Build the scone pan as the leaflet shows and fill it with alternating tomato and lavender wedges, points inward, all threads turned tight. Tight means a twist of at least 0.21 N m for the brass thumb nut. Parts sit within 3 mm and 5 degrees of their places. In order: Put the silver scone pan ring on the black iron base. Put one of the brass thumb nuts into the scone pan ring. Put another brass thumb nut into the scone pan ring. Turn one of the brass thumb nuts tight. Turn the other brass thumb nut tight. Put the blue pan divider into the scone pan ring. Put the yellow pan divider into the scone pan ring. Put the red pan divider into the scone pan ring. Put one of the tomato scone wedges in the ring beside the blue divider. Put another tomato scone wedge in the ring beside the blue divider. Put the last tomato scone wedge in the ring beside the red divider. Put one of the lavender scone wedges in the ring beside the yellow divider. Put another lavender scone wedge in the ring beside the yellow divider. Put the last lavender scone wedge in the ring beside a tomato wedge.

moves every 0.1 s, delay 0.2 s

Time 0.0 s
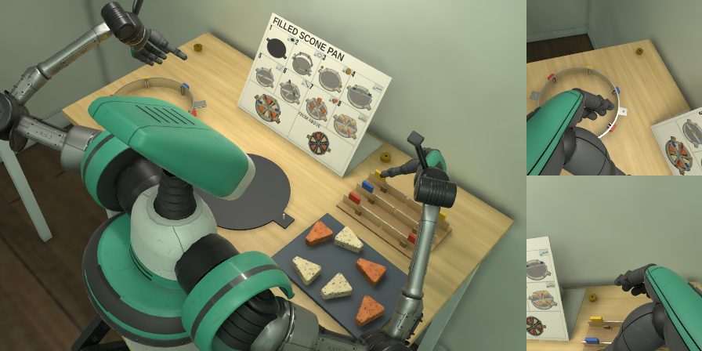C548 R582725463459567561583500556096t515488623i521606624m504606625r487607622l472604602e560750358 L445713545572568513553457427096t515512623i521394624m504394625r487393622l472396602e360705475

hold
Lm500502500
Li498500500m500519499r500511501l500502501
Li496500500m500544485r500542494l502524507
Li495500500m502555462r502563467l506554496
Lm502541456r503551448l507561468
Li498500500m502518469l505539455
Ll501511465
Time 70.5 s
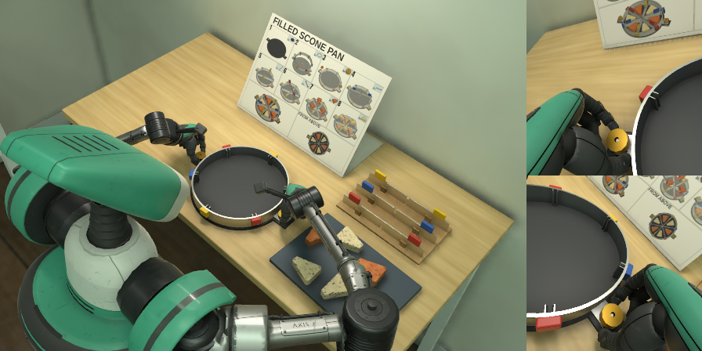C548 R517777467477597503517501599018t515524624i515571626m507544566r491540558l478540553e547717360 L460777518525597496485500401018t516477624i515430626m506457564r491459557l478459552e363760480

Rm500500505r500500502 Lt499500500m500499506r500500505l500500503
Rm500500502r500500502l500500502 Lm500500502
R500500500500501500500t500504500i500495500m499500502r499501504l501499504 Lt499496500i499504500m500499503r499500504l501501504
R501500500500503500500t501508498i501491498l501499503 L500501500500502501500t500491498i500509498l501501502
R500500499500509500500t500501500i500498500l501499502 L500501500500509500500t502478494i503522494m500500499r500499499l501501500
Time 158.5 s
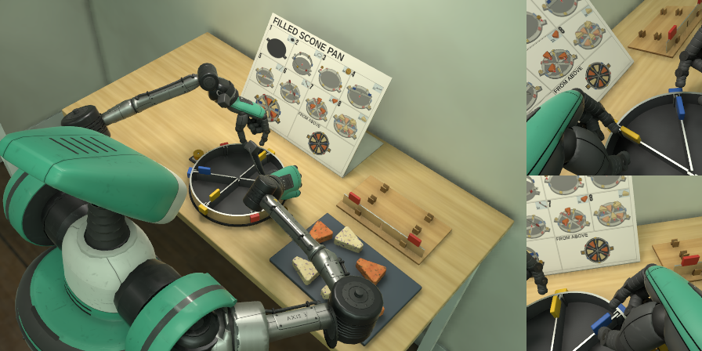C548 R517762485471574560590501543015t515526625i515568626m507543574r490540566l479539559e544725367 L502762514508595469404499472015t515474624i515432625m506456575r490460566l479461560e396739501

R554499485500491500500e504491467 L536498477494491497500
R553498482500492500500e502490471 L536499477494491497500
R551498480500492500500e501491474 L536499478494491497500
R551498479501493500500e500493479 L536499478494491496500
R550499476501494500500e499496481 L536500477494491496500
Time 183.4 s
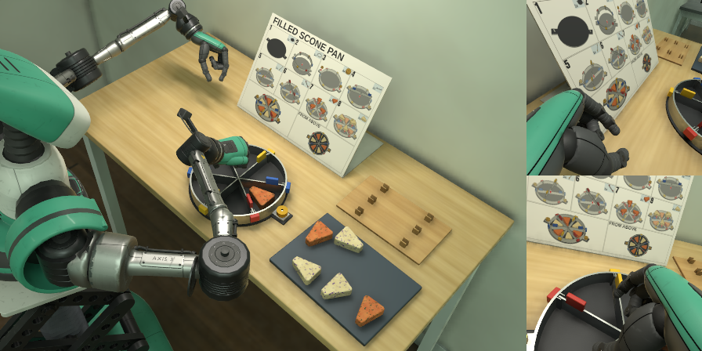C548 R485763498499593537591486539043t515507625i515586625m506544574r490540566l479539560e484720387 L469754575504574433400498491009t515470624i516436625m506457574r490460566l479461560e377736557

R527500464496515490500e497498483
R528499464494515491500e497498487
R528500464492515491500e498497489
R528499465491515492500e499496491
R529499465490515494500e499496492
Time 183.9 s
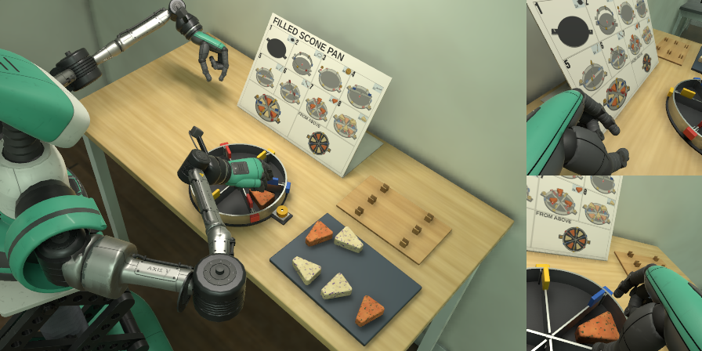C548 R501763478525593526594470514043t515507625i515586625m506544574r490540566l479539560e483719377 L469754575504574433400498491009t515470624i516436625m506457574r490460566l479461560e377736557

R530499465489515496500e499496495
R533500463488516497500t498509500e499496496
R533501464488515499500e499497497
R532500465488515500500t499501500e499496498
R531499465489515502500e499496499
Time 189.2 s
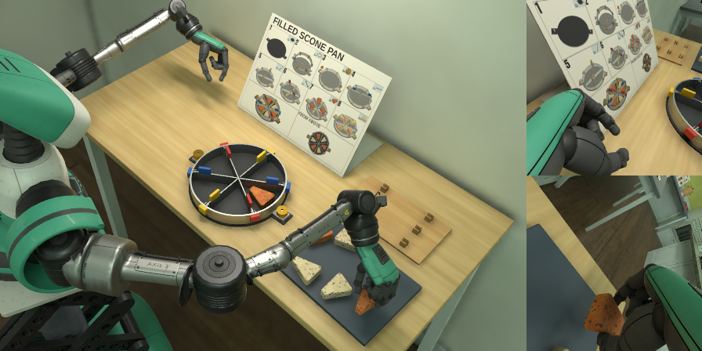C548 R561764403478594473577500437022t514520624i515570625m507544569r490541561l479540556e483715380 L469754575504574433400498491009t515470624i516436625m506457574r490460566l479461560e377736557

R475498522500481501500
R475499523501481501500
R475499523501481501500
R475499522500481501500t501504500
R475499522500481500500e495496489
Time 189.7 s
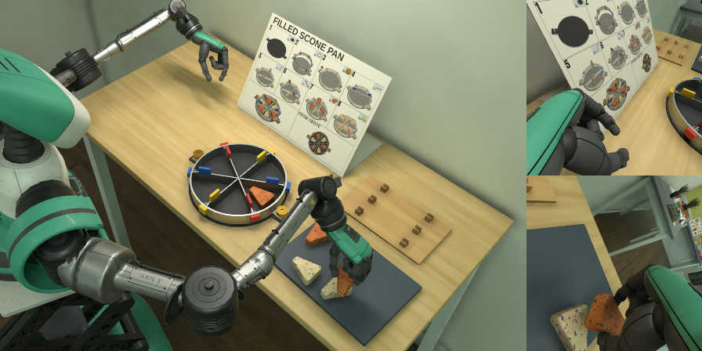C548 R547762415490594467595500469021t514520624i515570625m507544569r490541561l479540556e479714367 L469754575504574432400498491009t515470624i516436625m506457574r490460566l479461560e377736557

R475499522501481500500
R474499522501481501500
R474500522500481501500
R475499522500481501500
R475499522500481501500
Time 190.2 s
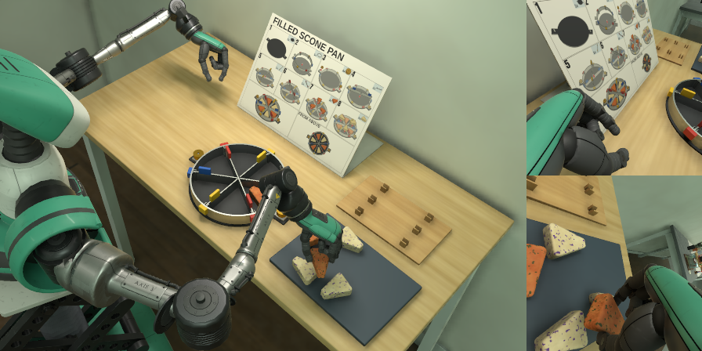C548 R535761426501594466600499501021t515520624i515570625m507544569r490541561l479540556e477714362 L469754575504574433400498491009t515470624i516436625m506457574r490460566l479461560e377736557

R475499522501481501500
R475499521501481501500
R474499521500481500500
R474499521500481500500e499497499
R475499522501481501500e499496498
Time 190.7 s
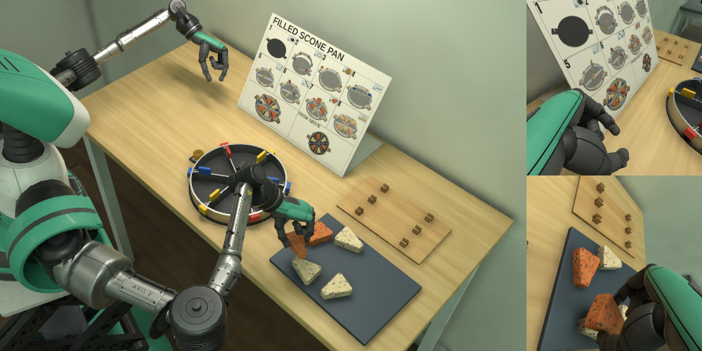C548 R520761439514594468592500540021t515521624i515570625m507544569r490541561l479540556e476714359 L469754575504574433400498491009t515470624i516436625m506457574r490460566l479461560e377736557

R475499521501481501500
R475499521501481500500
R475499521500481500500
R475499521500481501500
R476499521501481501500
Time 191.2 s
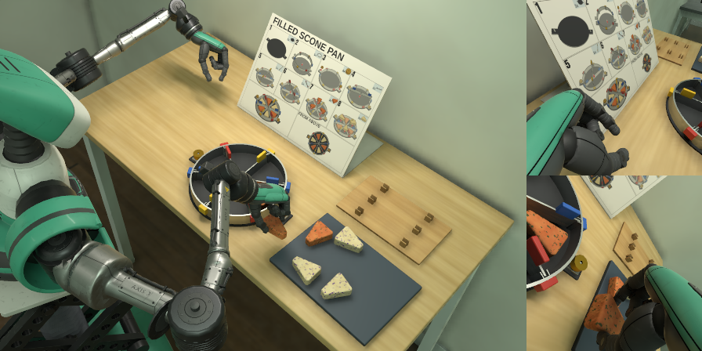C548 R507761451525594475571500570021t515521624i515570625m507544569r490541561l479540556e476714359 L469754575504574433400498491009t515470624i516436625m506457574r490460566l479461560e377736557

R475499521501481500500
R475499521500481500500
R475499521500481501500e503496505
R476499521501481501500
R476499521501481500500
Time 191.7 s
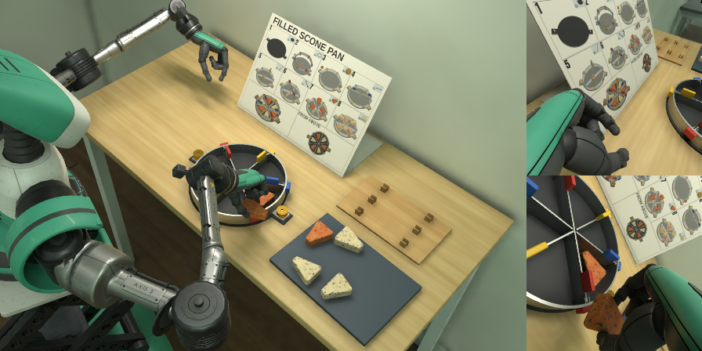C548 R495761461531594484545500589021t515521624i515570625m507544569r490541561l479540556e477714361 L469754575504574433400498491009t515470624i516436625m506457574r490460566l479461560e377736557

R475500520500481500500
R476499521500480500500
R476499521500480501500t499503499
R476499521501481501500
R475499520501481501500e505497514
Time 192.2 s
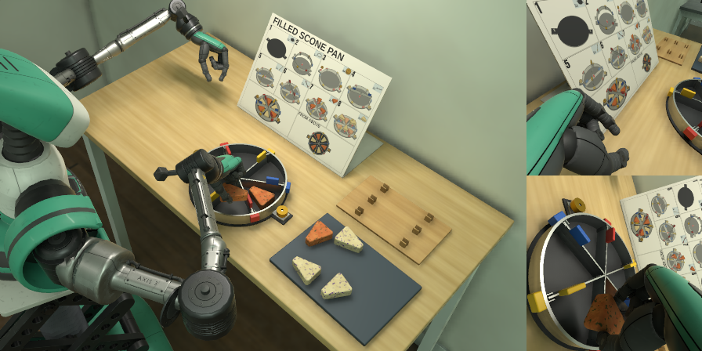C548 R481760475534594497506500600021t515521624i515570625m507544569r490541561l479540556e480713368 L469754575504574433400498491009t515470624i516436625m506457574r490460566l479461560e377736557

R476499520501481500500
R478500520500482500500
R481504517500485501500
R485509512501489501500
R491512506501493500500
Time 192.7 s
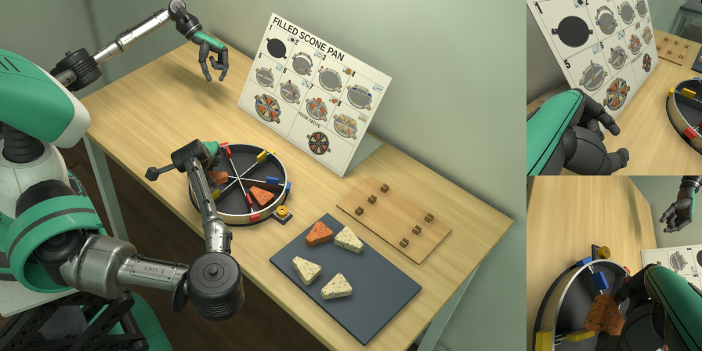C548 R469761485533594508475500597021t514520624i515570625m507544569r490541561l479540556e482713375 L469754575504574433400498491009t515470624i516436625m506457574r490460566l479461560e377736557

R496512502
R499507501500499500500
hold
R499500500
hold
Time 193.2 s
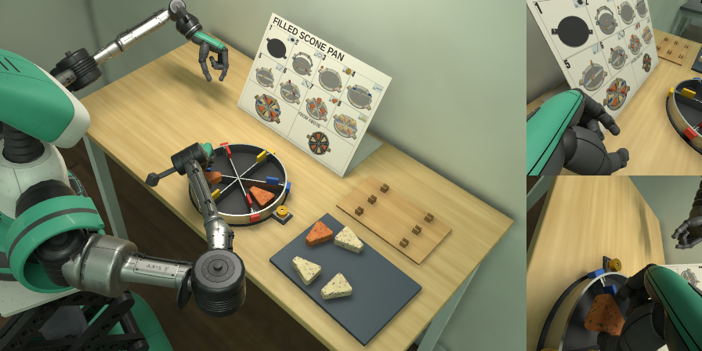C548 R466766488532594512467500594021t514520624i515570625m507544569r490541561l479540556e483715379 L469754575504574433400498491009t515470624i516436625m506457574r490460566l479461560e377736557

R500500499
R500501500
R500504500
R501507501
R501510501
R501511501
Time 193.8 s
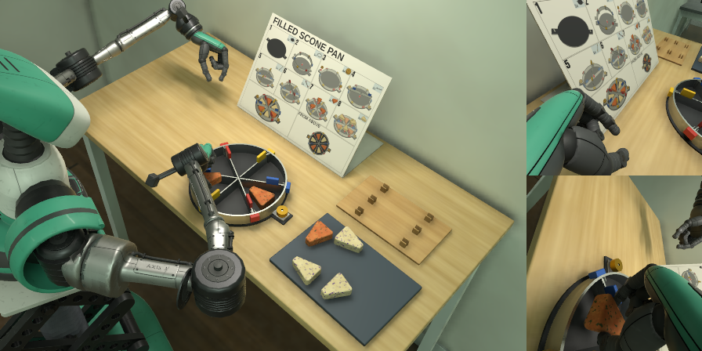C548 R466767488532594512467500594021t514520624i515570625m507544569r490541561l479540556e483716379 L469754575504574433400498491009t515470624i516436625m506457574r490460566l479461560e377736557

R501512500
R501512500
R500511500e500502501
R499509500
R499506500
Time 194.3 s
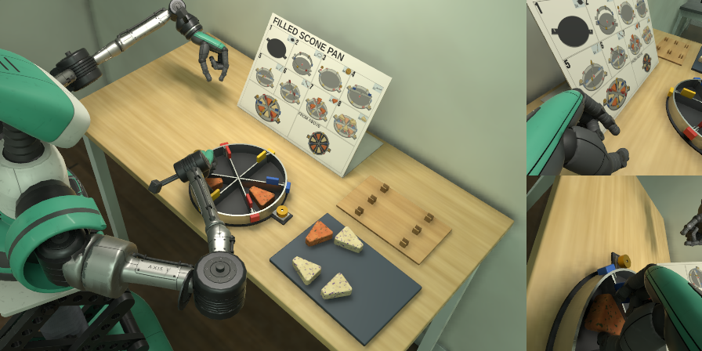C548 R467774488532594512467500594021t514520624i515570625m507544569r490541561l479540556e483719380 L469754575504574433400498491009t515470624i516436625m506457574r490460566l479461560e377736557

R500505499
R500503499
Rt501504500
hold
hold
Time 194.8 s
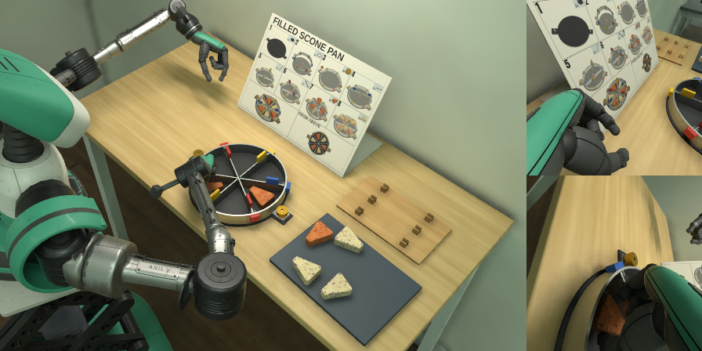C548 R467777488532594512467500594021t514520624i515570625m507544569r490541561l479540556e483720380 L469754575504574433400498491009t515470624i516436625m506457574r490460566l479461560e377736557

hold
hold
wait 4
R501500500500500501500t500502500i500498500
R501499500499500502500t500499500i500499500
R500499500500500501500i500501500
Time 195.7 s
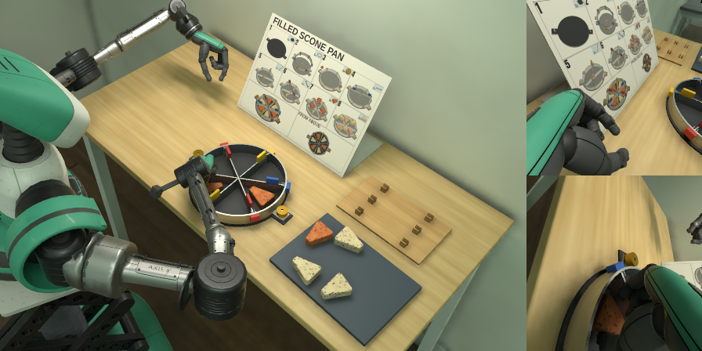C548 R467777488531594512467499594021t515520624i515570625m507544569r490541561l479540556e483720379 L469754575504574433400498491009t515470624i516436625m506457574r490460566l479461560e377736557

R499498500501500498500t500498500i500502500
R499496500t500498500i500503500
R500493500t500497500i500503500
R500489500t500496500i500505500m500500502r500500502l500500501
R500484500t500497500m500500504l500500502
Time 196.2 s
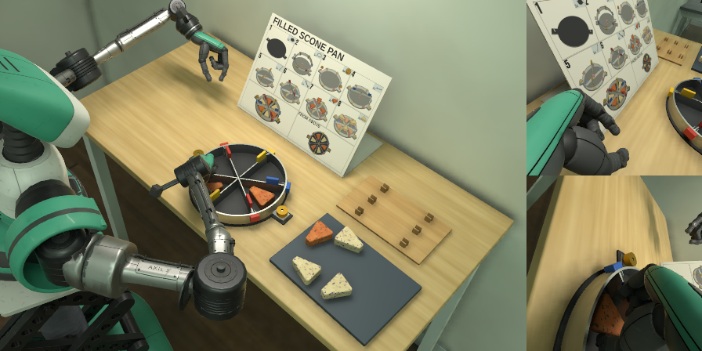C548 R467775488532594512467499594026t515517624i515573626m507544569r490541561l479540556e483719379 L469754575504574433400498491009t515470624i516436625m506457574r490460566l479461560e377736557

R500480500t500499500i500503500r500499503l500499503
R500479500m500500503r499500502
R500480500
R500483500r500500502
R500490500l501500501
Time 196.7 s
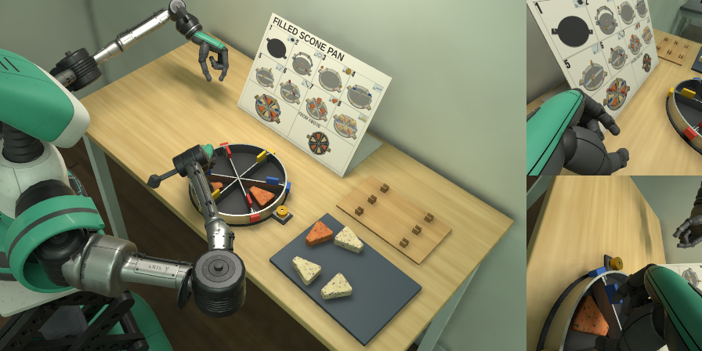C548 R467766488532594512467499594030t515515624i515577626m507543573r490541565l478539559e483716379 L469754575504574433400498491009t515470624i516436625m506457574r490460566l479461560e377736557

R500496500
hold
hold
R499506500e500499502
R499513499
R499518499500499500500
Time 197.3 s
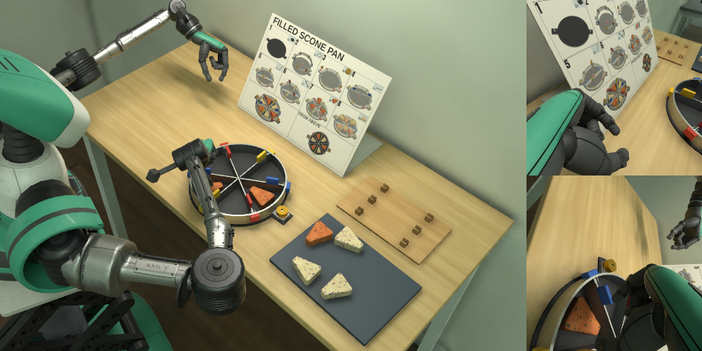C548 R467763488532594512467499594030t515515624i515578626m507543574r490541566l479539560e483714379 L469754575504574433400498491009t515470624i516436625m506457574r490460566l479461560e377736557

R499521498
R499521498
R499519499
R499514500
R499509500
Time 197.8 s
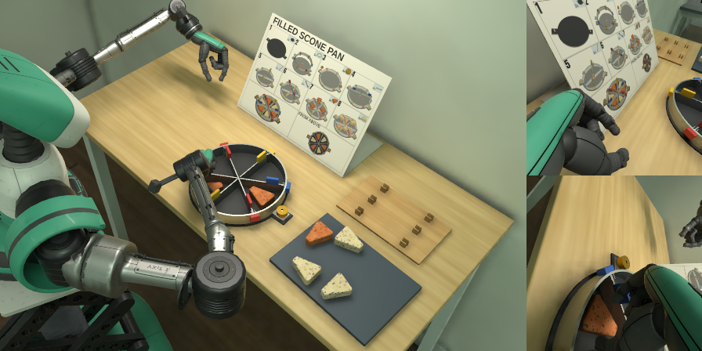C548 R466772488532594512466500594030t515515624i515578626m507543574r490541566l479539560e483718379 L469754575504574433400498491009t515470624i516436625m506457574r490460566l479461560e377736557

R500504499
R499502499
hold
hold
Rt500503500i500497500
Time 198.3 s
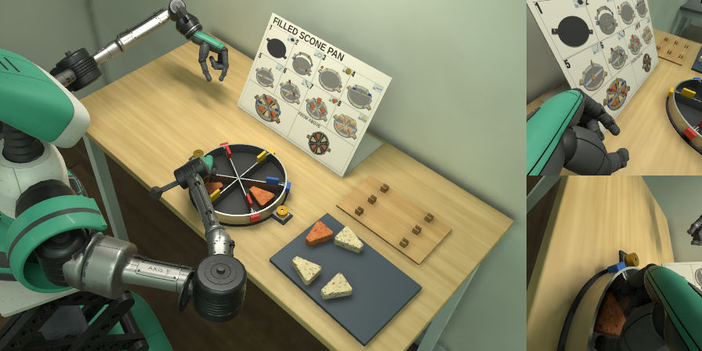C548 R466777488532594512466500594030t515515624i515578626m507543574r490541566l479539560e483720379 L469754575504574433400498491009t515470624i516436625m506457574r490460566l479461560e377736557

Rt500505500i500494500
Rt500505500
Rt500505500i500497500
Rt501503499i501495499r500500499l500500499
Rm500500498r500500497l500500498
Rt501504499i501494499m500500497l500500497
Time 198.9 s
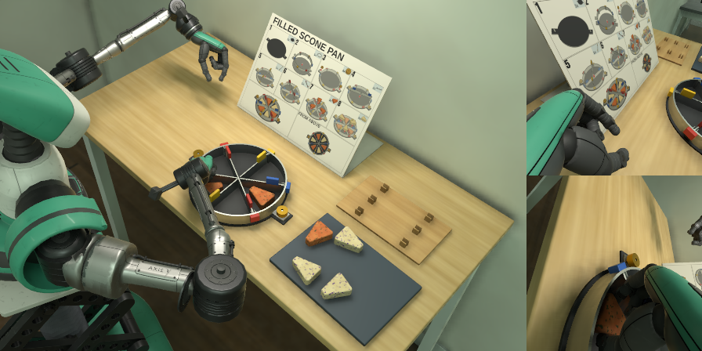C548 R466777488532594512466500594025t515519625i515574626m507543574r490541566l479539560e483720379 L469754575504574433400498491009t515470624i516436625m506457574r490460566l479461560e377736557

R500499500t500505500m500500497r500500497
Rm500500497r500500497l500501498
hold
hold
hold
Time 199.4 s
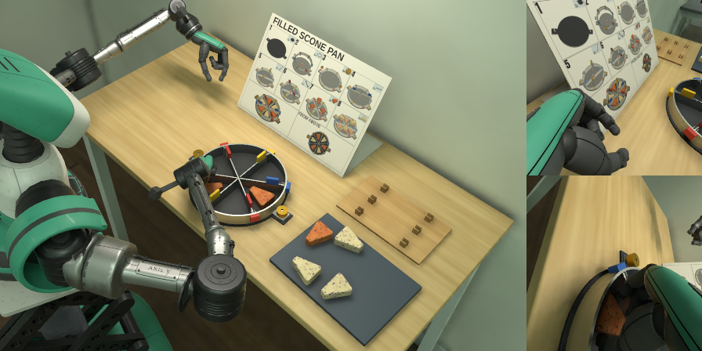C548 R466777488532594512466500594024t515519625i515572625m507544569r490541561l479540556e483720379 L469754575504574433400498491009t515470624i516436625m506457574r490460566l479461560e377736557

R500496500
R500492500
R500488500
R500486500
R500485500
R500485500e500490501
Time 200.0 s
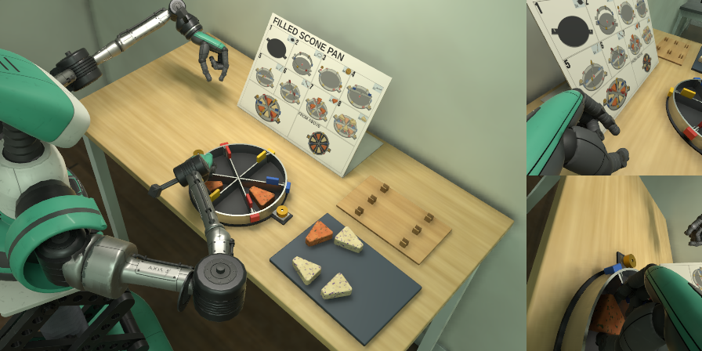C548 R466773488532594512466499594023t515519625i515572625m507543569r490541561l479540556e483718379 L469754575504574433400498491009t515470624i516436625m506457574r490460566l479461560e377736557

R500487500
R499490500
hold
R500498500
hold
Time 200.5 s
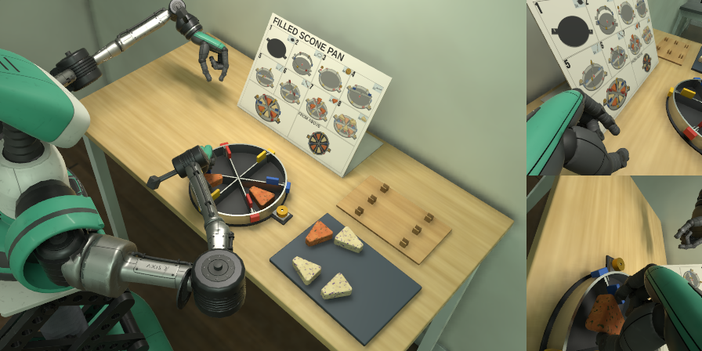C548 R466767488532594512466500594023t515520625i515572625m507543569r490541561l479540556e483715379 L469754575504574433400498491009t515470624i516436625m506457574r490460566l479461560e377736557

hold
R500502500
R500506500
R500510500
R500512501
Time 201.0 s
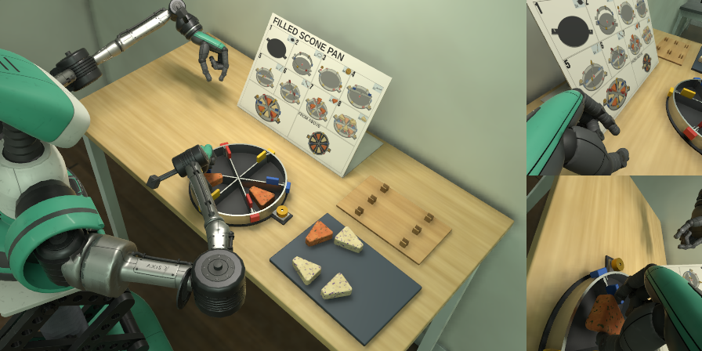C548 R466768488532594512466500594023t515520625i515572625m507543569r490541561l479540556e483715379 L469754575504574433400498491009t515470624i516436625m506457574r490460566l479461560e377736557

R500513501
R500512500
R500510499
R500509499
R500507500
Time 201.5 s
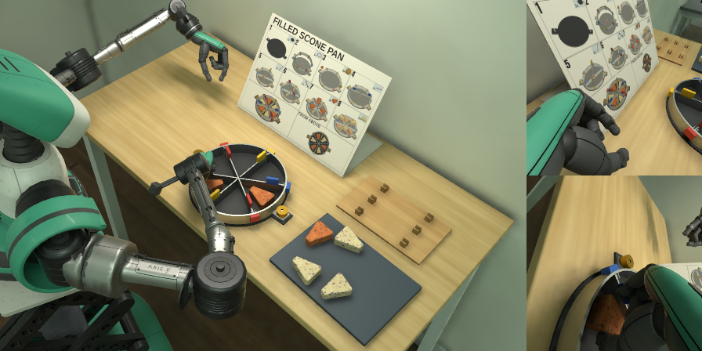C548 R466775488532594512466500594023t515520625i515572625m507543569r490541561l479540556e483719379 L469754575504574433400498491009t515470624i516436625m506457574r490460566l479461560e377736557

R499504500
R499501500
hold
hold
hold
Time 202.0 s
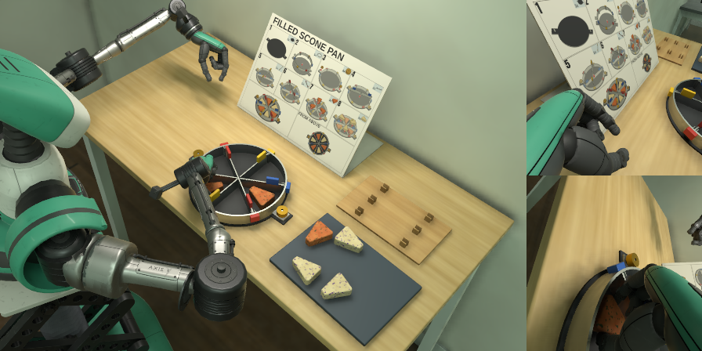C548 R466777488532594512466500594023t515520625i515572625m507543569r490541561l479540556e483720379 L469754575504574433400498491009t515470624i516436625m506457574r490460566l479461560e377736557

R499499500500501500500
hold
hold
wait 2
R501500500500499500500
hold
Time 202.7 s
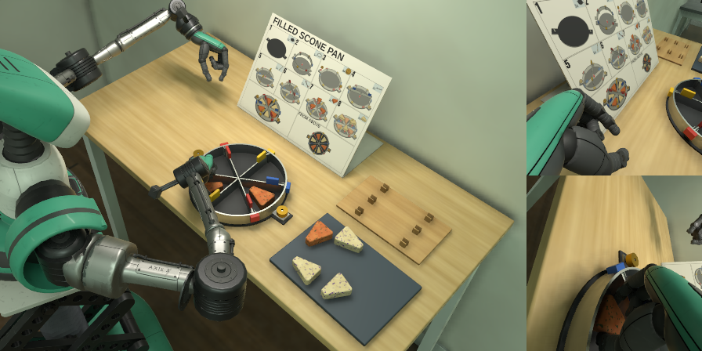C548 R466777488532594512467500594023t515520625i515572625m507543569r490541561l479540556e483720380 L469754575504574433400498491009t515470624i516436625m506457574r490460566l479461560e377736557

hold
hold
R499499500500500501500t500502500i500498500
R500499500500500502500t501500500i500499500
R500499500500500500500t500499500i500501500
R500498499t500498500i500502500
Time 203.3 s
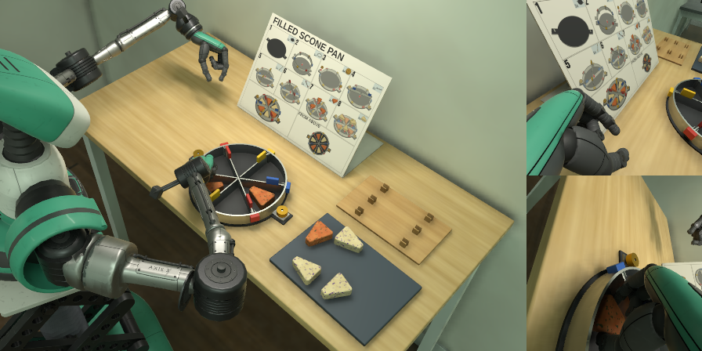C548 R466777488531594512466499594023t515520625i515572625m507543569r490541561l479540556e483720380 L469754575504574433400498491009t515470624i516436625m506457574r490460566l479461560e377736557

R499496499500500499500t499498500i500503500
R500493500t500497500i500503500
R500489500
R500484500i500502500m500500502r500500502l500500501
R500480500i500502500m500500504l500500502e500488500
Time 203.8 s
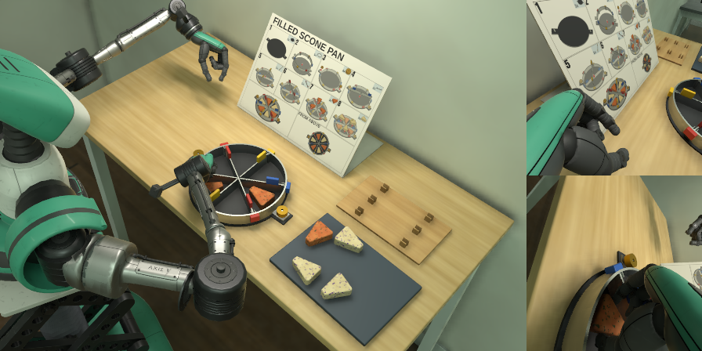C548 R466775488532594512466499594027t515517625i515575625m507543569r490541561l479540556e483720379 L469754575504574433400498491009t515470624i516436625m506457574r490460566l479461560e377736557

R500479500
R500480500m500500503r500500502l500500502
R500483500
R500490500r500500502
Rl500499501
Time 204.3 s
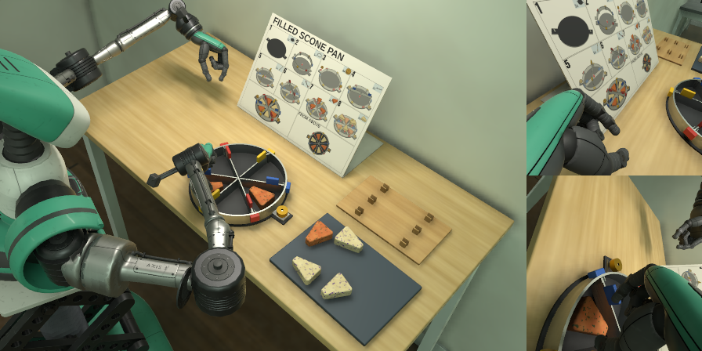C548 R466766488532594512466499594030t516516625i515577625m507543573r490540564l478540558e483715379 L469754575504574433400498491009t515470624i516436625m506457574r490460566l479461560e377736557

hold
hold
R508499495500504501500t500495500i500506500l501500500
R518499490501509502500t500489500i500511500
R528499486501513503500t500485500i500516500
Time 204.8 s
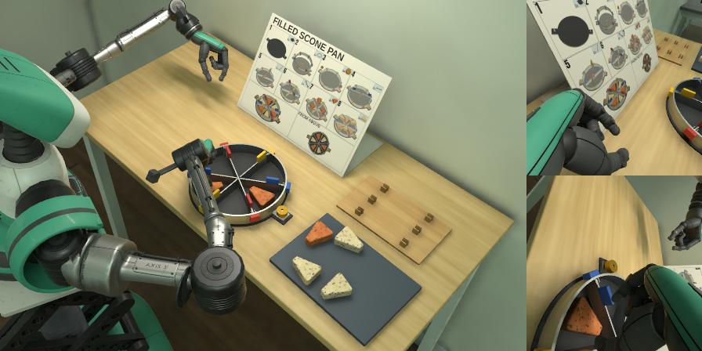C548 R467763488532594512467499594030t516515625i515578625m507543574r490540565l478539559e483714379 L469754575504574433400498491009t515470624i516436625m506457574r490460566l479461560e377736557

R534499483501516503500t500484500i500515500
R537499481501518504500
R537499480501518504500e493499481
R538499479501518504500e493498483
R538498480502518504500e493500484
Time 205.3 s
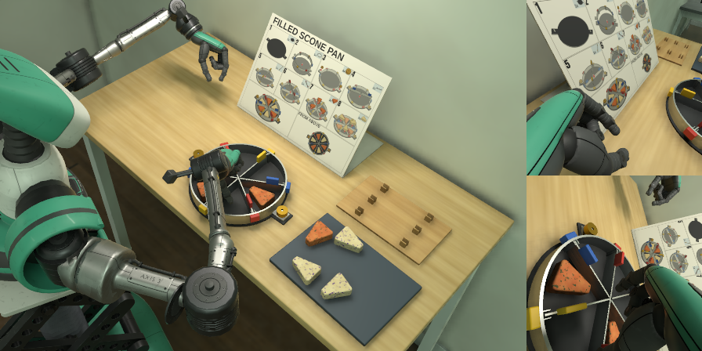C548 R484763479528596505494496600060t515496625i515598626m507543574r490540565l479539559e480715369 L469754575504574433400498491009t515470624i516436625m506457574r490460566l479461560e377736557

R538499480502517505500e493501485
R538499480502517505500
R538499479503518504500
R538499480503518504500
R538499480503517505500
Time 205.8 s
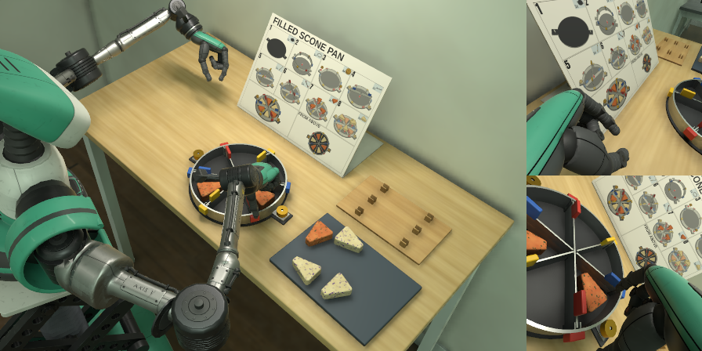C548 R506762467519598501531493595061t515495625i515598626m507543574r490540565l479539559e476715359 L469754575504574433400498491009t515470624i516436625m506457574r490460566l479461560e377736557

R538499480503517505500
R537499479503518504500
R536499480504517504500
R534501481504516504500e499498498
R530504483503514504500
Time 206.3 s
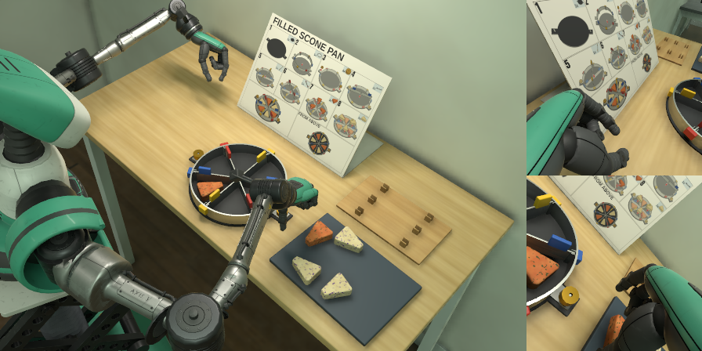C548 R524762457511599502558492581061t515495625i515598626m507543574r490540565l479539559e474716357 L469754575504574433400498491009t515470624i516436625m506457574r490460566l479461560e377736557

R522506488502510502500
R513508493502506501500
R506505497501503500500
hold
R500500500
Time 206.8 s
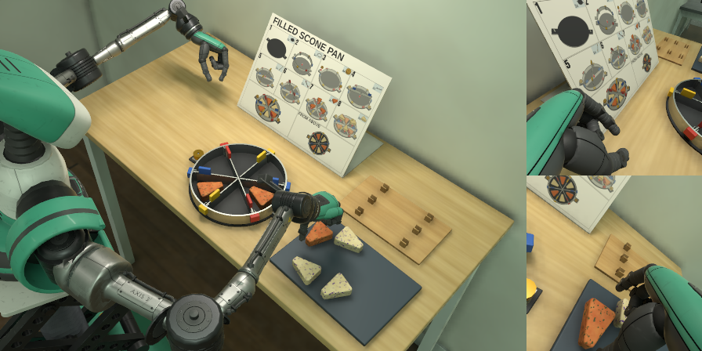C548 R537765451506600506573491568061t515495625i515598626m507543574r490540565l479539559e474717357 L469754575504574433400498491009t515470624i516436625m506457574r490460566l479461560e377736557

hold
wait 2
R499504500500501500500t500504500i500495500
R499509500500502500500
R499513500500502500500
R499515501500502500500t500503500i500496500
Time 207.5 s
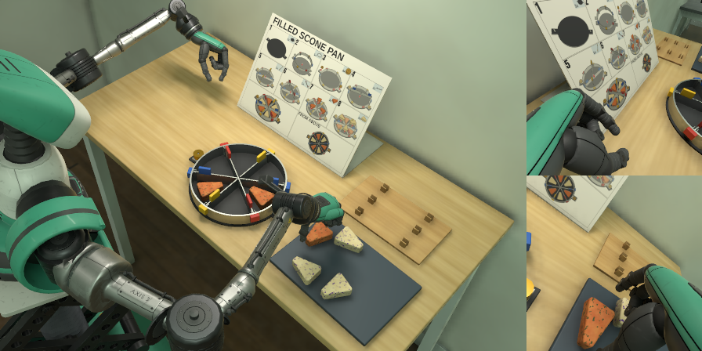C548 R537766451506600506573491568059t515496625i515597626m507543574r490540565l479539559e474717357 L469754575504574433400498491009t515470624i516436625m506457574r490460566l479461560e377736557

R499515501t500503500i500496500
R499513500500501500500t500503500i500496500
R499511500t500503500i500496500
R500507500t500503500i500496500
R500504500t500503500i500496500
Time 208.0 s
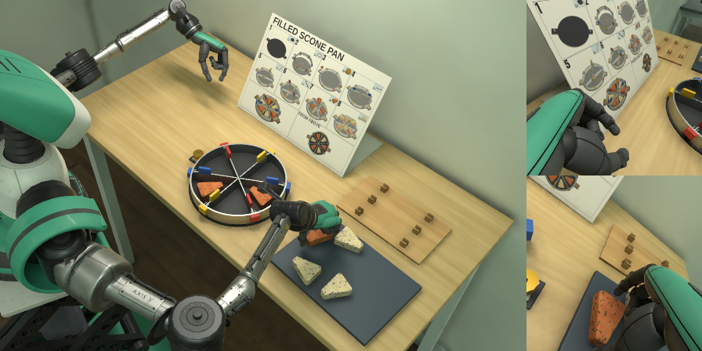C548 R537773451506600506575491565050t516502625i515589626m507543574r490540565l479539559e475719357 L469754575504574433400498491009t515470624i516436625m506457574r490460566l479461560e377736557

Rt500503500i500496500
Rt500503500i500496500
Rt499503500i500501500
Rt499500500i500498500
Rt500502500i500496500m500500498r500500499l500500499
Rm500500497r500500497l500500498
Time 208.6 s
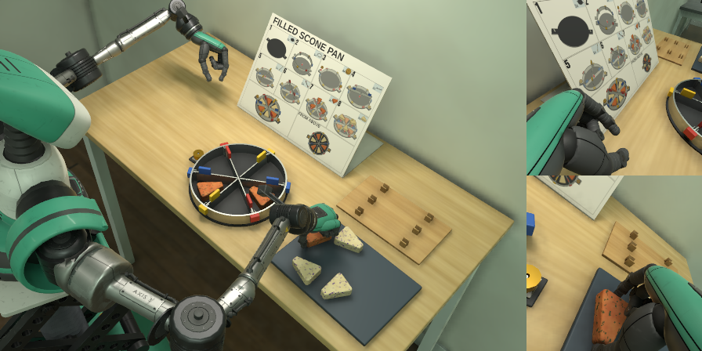C548 R536776451507600506575491565043t515506625i515585626m507543574r490540565l479539559e475719358 L469754575504574433400498491009t515470624i516436625m506457574r490460566l479461560e377736557

Rt501503500l500500497
Rm500500497r499500497
Ri500497500l500501498
Rt500503500r500501499
Ri500496500
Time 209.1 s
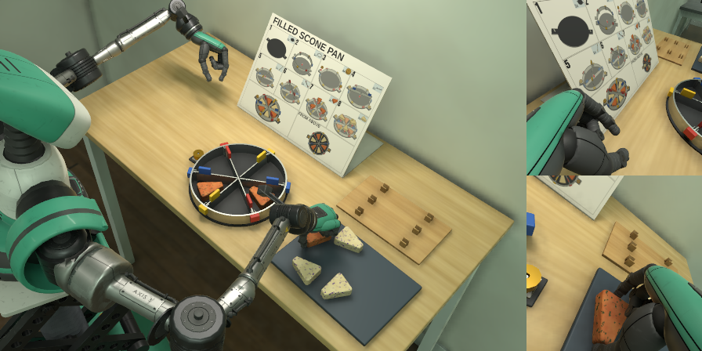C548 R536776451507600506575491565042t516506625i515583626m507543569r490541561l478540556e475719358 L469754575504574433400498491009t515470624i516436625m506457574r490460566l479461560e377736557

hold
R500499500
R500494500
R500488500
R499481500t500504500
R498476502
R493474509500497500500
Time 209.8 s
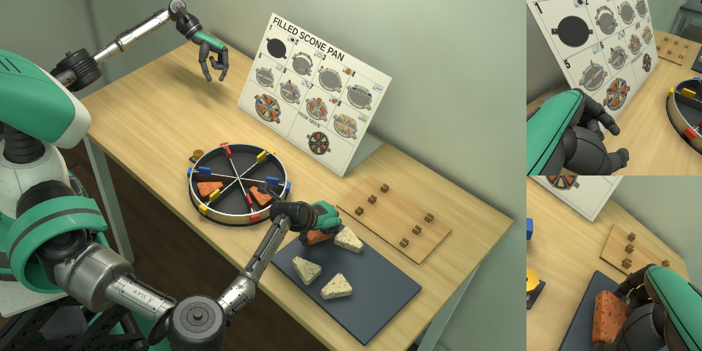C548 R537772451507600506575491565041t516506625i515582626m507543569r490541561l479540556e475719357 L469754575504574433400498491009t515470624i516436625m506457574r490460566l479461560e377736557

R487478517500494500500e504491507
R480485527500492500500
R475492535500490500500
R471497539500488500500
R470499540500487500500
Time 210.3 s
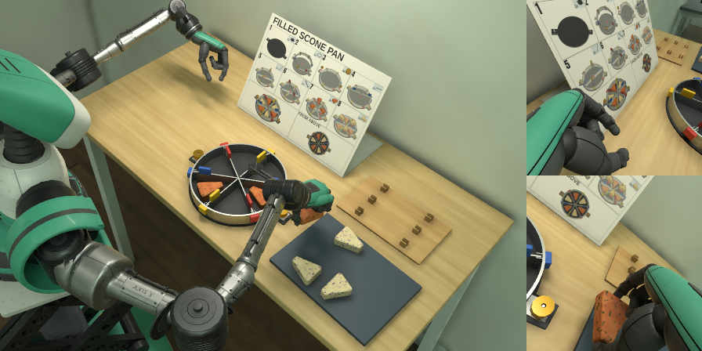C548 R530762460506600506569491572041t515507625i515582626m507543569r490541561l479540556e476715360 L469754575504574433400498491009t515470624i516436625m506457574r490460566l479461560e377736557

R469499540500487500500
R469499541501487500500t500504500i501496500e509497526
R469499541501487500500
R469498541501487500500
R469499540500487500500
